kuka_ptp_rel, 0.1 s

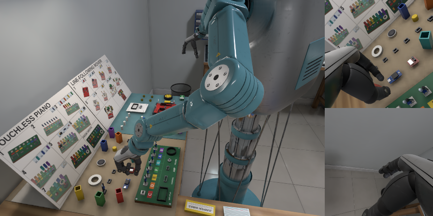R joints 64 36 -78 94 35 -68 64, 542 -165 255, 0 0 -100, 100 0 0, 96, tips 15 -12 123, 21 106 124, 4 106 125. L joints -66 40 26 104 24 -29 52, 97 554 87, -10 -8 -99, -74 -66 13, 7, tips 15 -31 124, 16 -62 125, 7 -43 72. Torso joints 494. Base. Camera -376 774 668, 67 -52 -53, -62 -78 -2

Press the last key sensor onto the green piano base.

R: PTP_REL {A1 -0.01, A2 -0.02, A3 -0.01, A4 -0.05, A5 -0.01, A6 0.04, A7 -0.01}
L: PTP_REL {A1 2.32, A2 2.36, A3 -0.77, A4 -4.83, A5 2.63, A6 3.03, A7 -1.85}
L: GRIP(6.8)
